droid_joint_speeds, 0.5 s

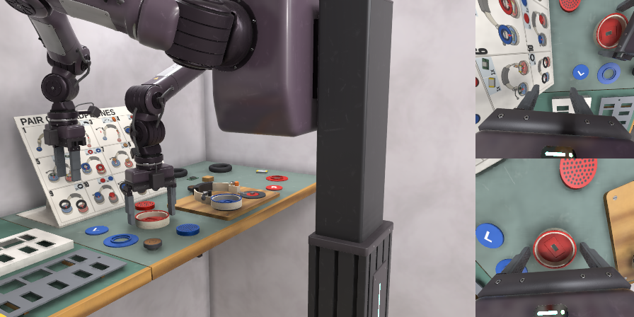R joints 90 1 -115 93 -65 -1 19, 386 45 23, 0 -1 -100, -29 -96 0, 100. L joints 111 25 -127 86 -63 21 -128, 546 160 131, 0 0 -100, -99 14 0, 61. Torso joints 785. Base. Camera -394 803 375, 55 -81 -20, -83 -56 -1

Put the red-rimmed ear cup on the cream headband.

[0.00, -0.01, 0.00, -0.01, 0.00, 0.00, 0.00, 0.45, 0.00, 0.00, 0.00, 0.00, 0.00, 0.00, 0.00, 0.44, 0.000, 0.000, 0.000, 0.000]
